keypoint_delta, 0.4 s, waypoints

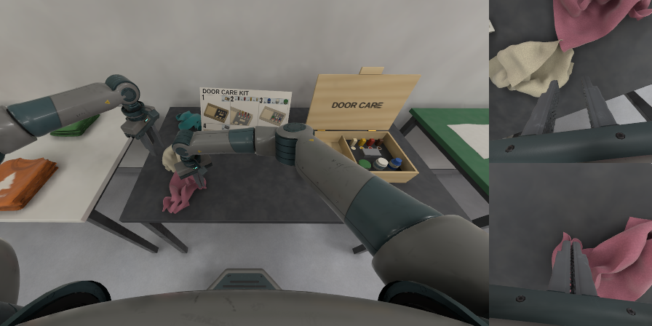R -191 666 399, 0 100 1, -86 0 -52, 3. L -362 534 489, 0 100 0, -26 0 -97, 36. Base. Head 0 52. Camera 682, 0 79 61, 100 0 0

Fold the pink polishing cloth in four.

R503500500506499501498499497 L502500500499501500500501500 B500500500 E501500
